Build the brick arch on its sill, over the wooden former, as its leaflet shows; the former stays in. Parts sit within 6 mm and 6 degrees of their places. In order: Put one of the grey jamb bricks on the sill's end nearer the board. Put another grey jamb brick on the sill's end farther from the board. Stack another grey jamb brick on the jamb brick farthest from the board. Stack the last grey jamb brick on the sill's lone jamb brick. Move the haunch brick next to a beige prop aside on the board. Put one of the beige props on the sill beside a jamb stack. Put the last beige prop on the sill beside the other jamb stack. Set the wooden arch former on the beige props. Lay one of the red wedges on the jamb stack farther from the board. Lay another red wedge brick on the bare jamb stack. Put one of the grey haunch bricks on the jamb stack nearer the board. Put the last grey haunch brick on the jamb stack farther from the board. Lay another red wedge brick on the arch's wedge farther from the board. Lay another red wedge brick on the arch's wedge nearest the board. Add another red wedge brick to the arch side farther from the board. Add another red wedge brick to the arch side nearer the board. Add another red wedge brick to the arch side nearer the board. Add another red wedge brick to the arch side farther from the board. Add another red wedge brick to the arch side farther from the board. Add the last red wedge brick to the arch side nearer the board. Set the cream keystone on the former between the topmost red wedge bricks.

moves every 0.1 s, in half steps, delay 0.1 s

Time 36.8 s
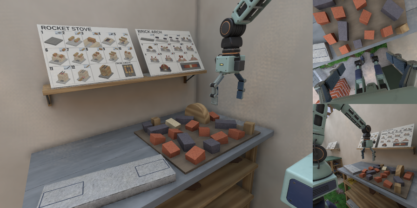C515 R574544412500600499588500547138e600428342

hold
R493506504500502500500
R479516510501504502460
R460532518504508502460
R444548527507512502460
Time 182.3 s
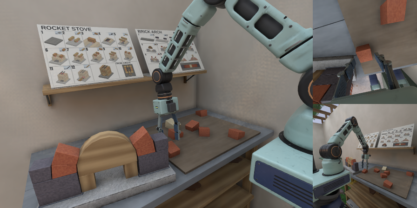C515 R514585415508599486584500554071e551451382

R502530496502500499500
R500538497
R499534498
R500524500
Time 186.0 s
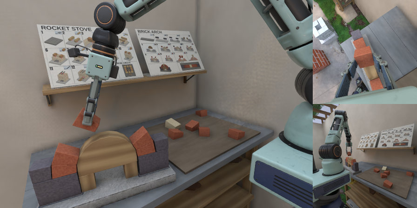C515 R448537365466594492474499596055e554440361

R469524469495488507500
R481520484497494505500
R491514492
R497510497
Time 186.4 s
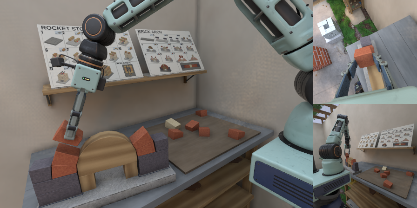C515 R439543357462591486464500593055e547445363

R499504498500500500500
hold
hold
hold
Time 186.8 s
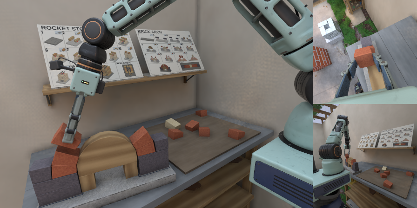C515 R439544357462592486464500593055e547445363

R497510515
R495520528499500498500
R495528525
R497530515
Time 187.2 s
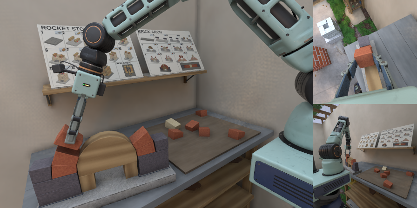C515 R438548361463592485464501593055e545448366

R500526506
R500518503
R500510500
R502506499
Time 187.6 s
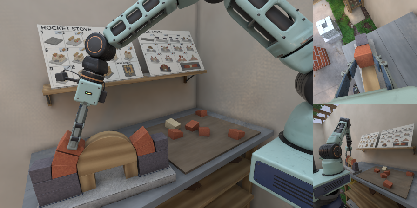C515 R438553362463592485464501593055e543450367

hold
R501502502500498500516
hold
hold
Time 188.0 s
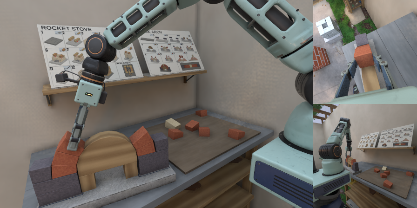C515 R438553362463592485463501593058e543450367

hold
hold
hold
R510484502
R518468506
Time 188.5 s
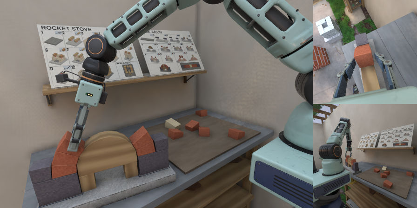C515 R438553362463592485463501593071e543450367

R527454511
R535452517499502498500
R554458530500510497503
R572470544502518499500
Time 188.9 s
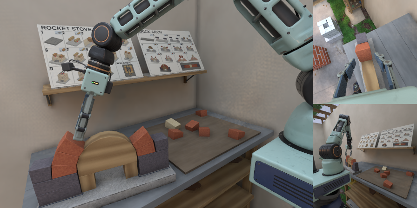C515 R443544364463592485464501593071e550444367

R585482557502526499500
R593492563502534499500
R595502569503538497500
R596506570502540496500
